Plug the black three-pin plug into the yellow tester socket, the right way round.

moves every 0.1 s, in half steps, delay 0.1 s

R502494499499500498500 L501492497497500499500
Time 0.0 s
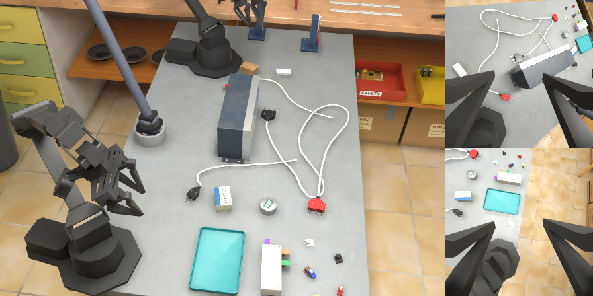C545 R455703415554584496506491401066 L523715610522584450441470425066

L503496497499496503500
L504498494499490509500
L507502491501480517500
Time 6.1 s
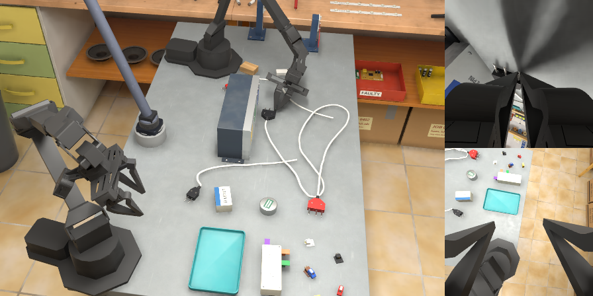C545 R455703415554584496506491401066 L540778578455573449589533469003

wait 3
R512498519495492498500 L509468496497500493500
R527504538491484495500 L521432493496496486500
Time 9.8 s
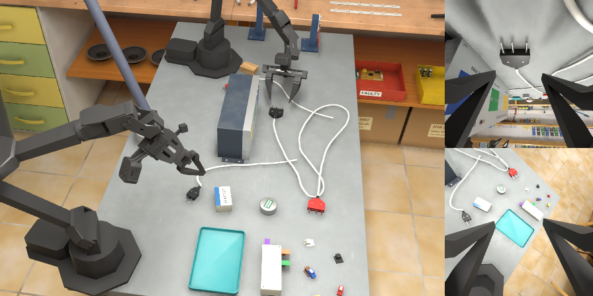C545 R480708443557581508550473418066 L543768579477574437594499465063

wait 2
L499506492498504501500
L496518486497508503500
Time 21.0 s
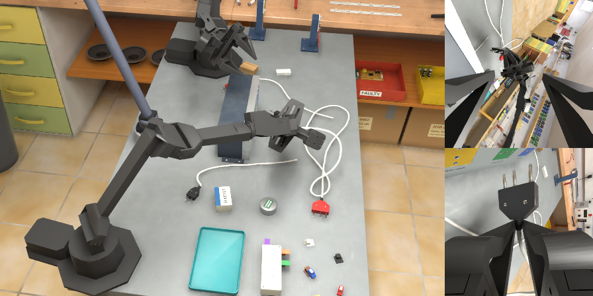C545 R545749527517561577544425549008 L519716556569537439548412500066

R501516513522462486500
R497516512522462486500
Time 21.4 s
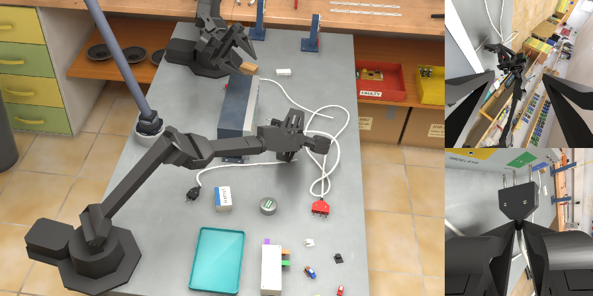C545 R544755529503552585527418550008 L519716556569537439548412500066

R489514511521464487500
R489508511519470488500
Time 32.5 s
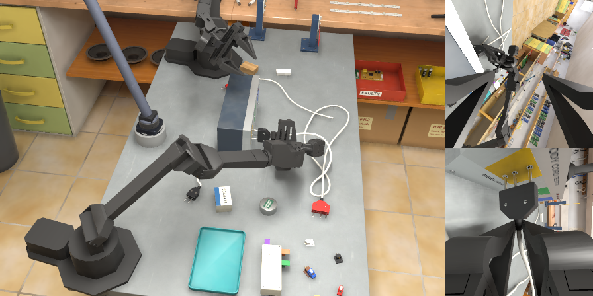C545 R536762531481541589508410543008 L519716556569537439548412500066

R477464523505492496500
R465470530504488498500
R455472538504484500500
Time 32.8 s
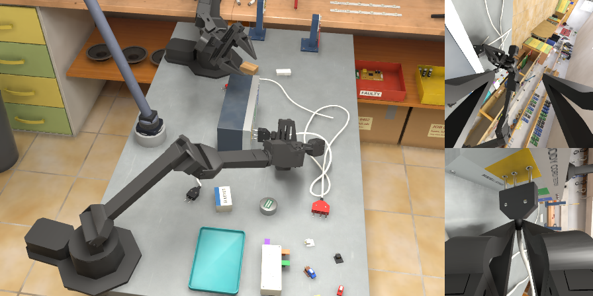C545 R536762531481541589508410543008 L519716556569537439548412500066

R450472545504482500500
R457472542
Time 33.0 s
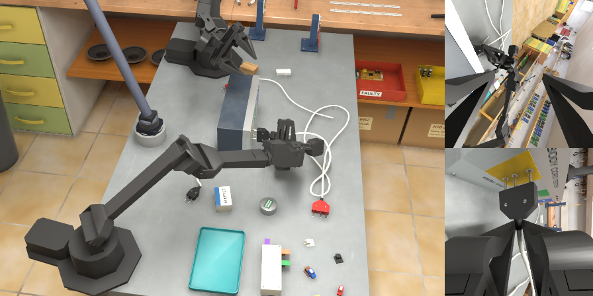C545 R534762531479541589508410543008 L519716556569537439548412501066

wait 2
R459478546503482503500
R457482548504480505500
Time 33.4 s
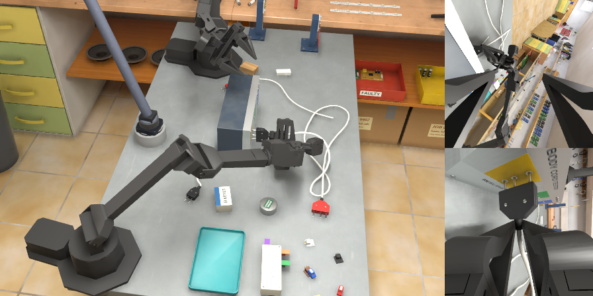C545 R534762531479541589508410543008 L519716556569537439548412501066

R441470560503478503500
R419456575504476498500
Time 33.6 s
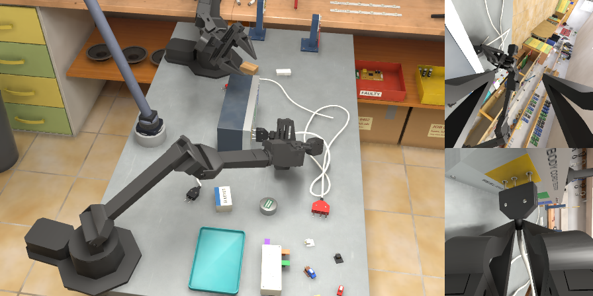C545 R534762532477540588508410543008 L519716556569537439548412501066

R384454601506470498500
R347454626506462498500
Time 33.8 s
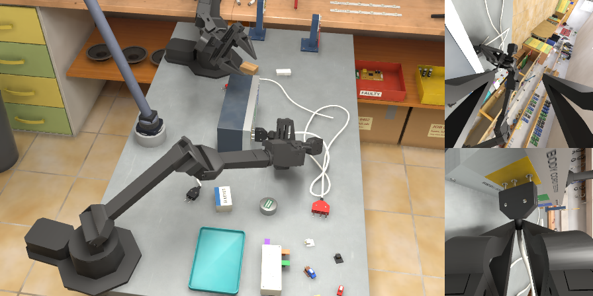C545 R533763532475540588508410543008 L519716556569537439548412501066

R308454653506450498500
R267454679506440500500
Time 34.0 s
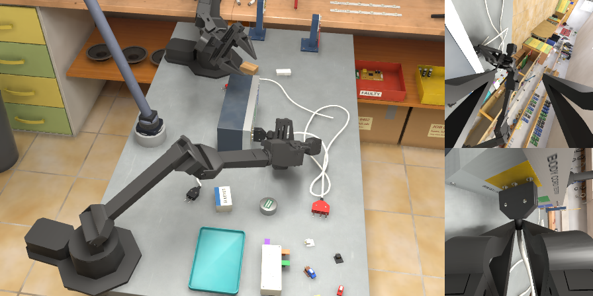C545 R532763532475540588509410543008 L519716556569537439548412501066

R225456701505430502500
R505472502504500494500 L500486500
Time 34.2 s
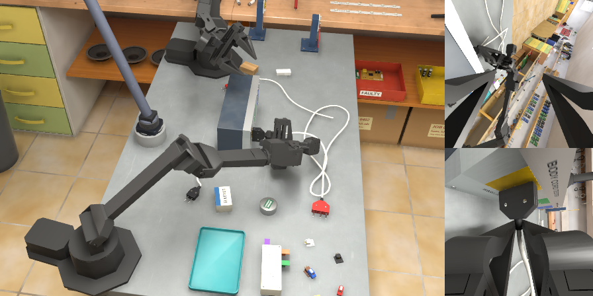C545 R531763533474540588509410543008 L519716556569537439548412501066

hold
R503472503502498495500
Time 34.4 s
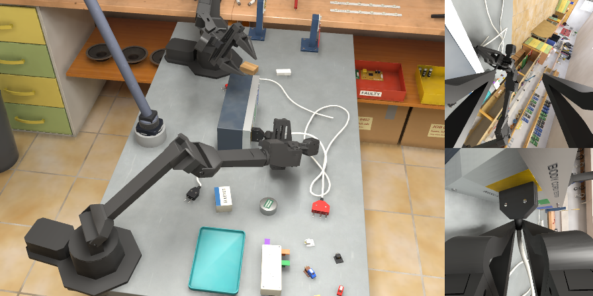C545 R531763532475539588510410543008 L519716556569537439548412500066

L500486500
R502472504
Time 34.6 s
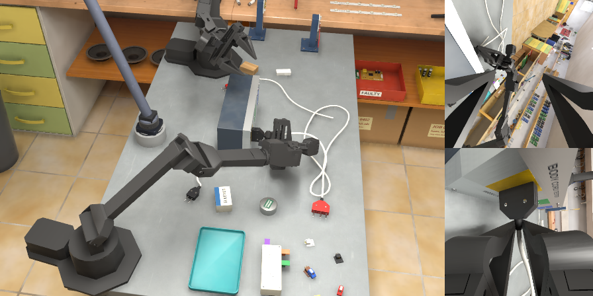C545 R531763532475540588510410543008 L519716557569537439548412501066

R503472503
R519468488504502494500
R539464468506506493500
R546462459506508493500
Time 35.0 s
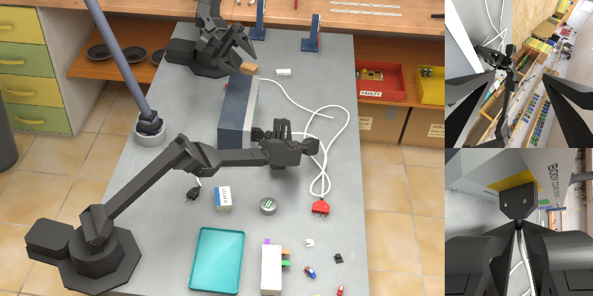C545 R531763532475540588510410544008 L519716556569537439548412501066

L500486500
R532462473506506493500
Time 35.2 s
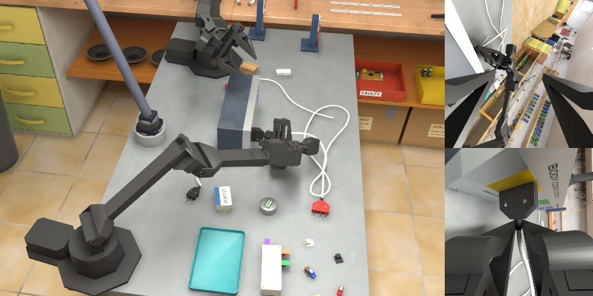C545 R531763533474540588509410543008 L519716556569537439548412501066

R511462495507500495500
R503462503507498495500
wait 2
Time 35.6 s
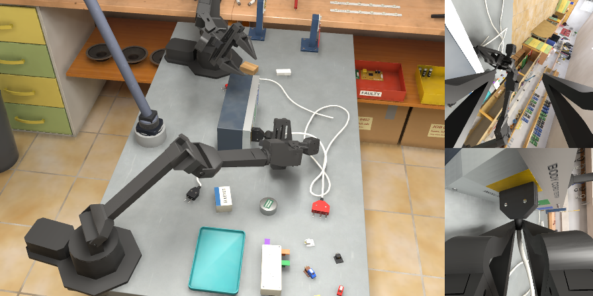C545 R531763532474540588509410543008 L519716556569537439548412501066

R503462503507498495516
hold
R503460503
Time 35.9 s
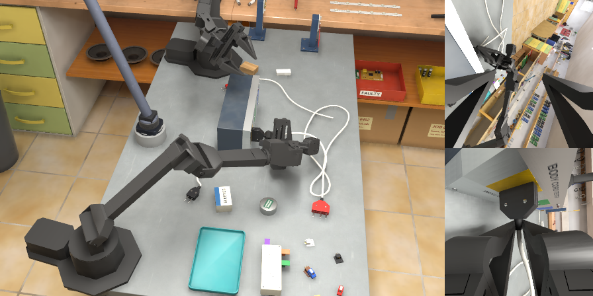C545 R531763532474540588509410543009 L519716556569537439548412501066

R505460502506500493500
R511442491507500491500
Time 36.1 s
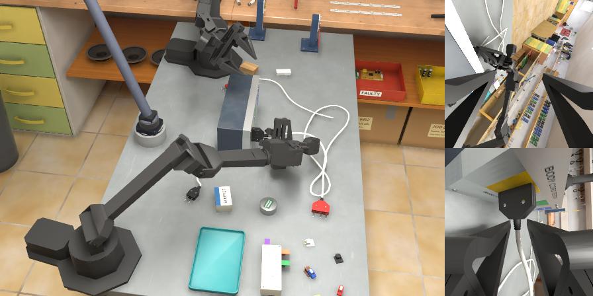C545 R531762532473539588509410543022 L519716556569537439548412501066

R518418475508500488504
R526398459507500486500
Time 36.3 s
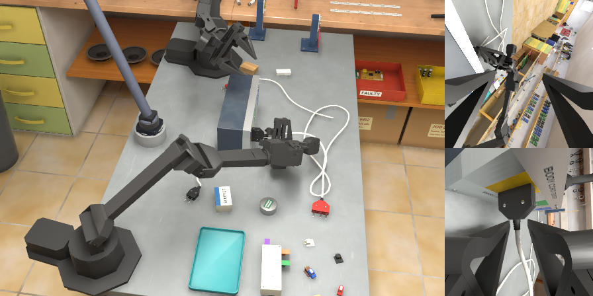C545 R531762532473539588509410543024 L519716556569537439548412501066

R535382448507500486509
R534374447
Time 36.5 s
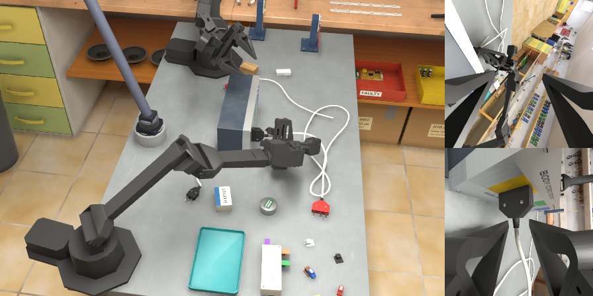C545 R531760530473539588509410542028 L519716556569537439548412501066

R529374451505500487510
R521372458
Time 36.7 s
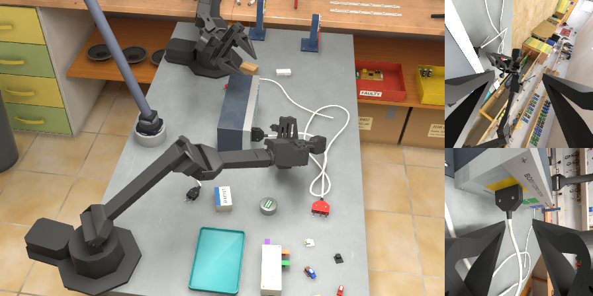C545 R534754525473538588509410542037 L519716556569537439548412501066

R518374464505498487511
R516396467503498492500
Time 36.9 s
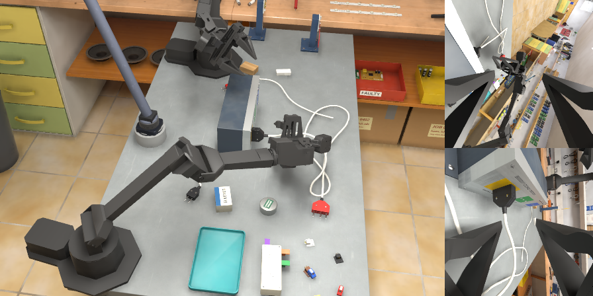C545 R536750522474538589509410542047 L519716556569537439548412501066

R515420470502498495510
R513436475
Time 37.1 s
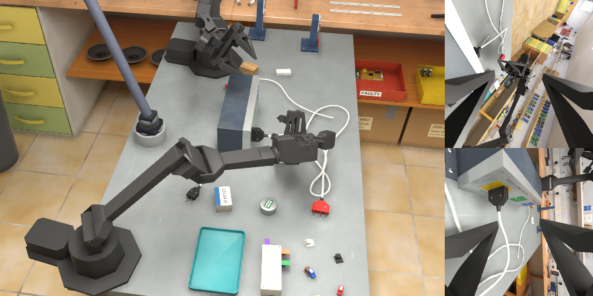C545 R537743519473538589508409541057 L519716556569537439548412501066

R510450478
R507464486
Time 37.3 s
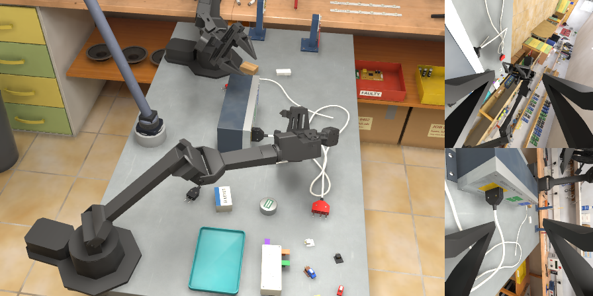C545 R539738517473538588508409542066 L519716556569537439548412501066

hold
hold
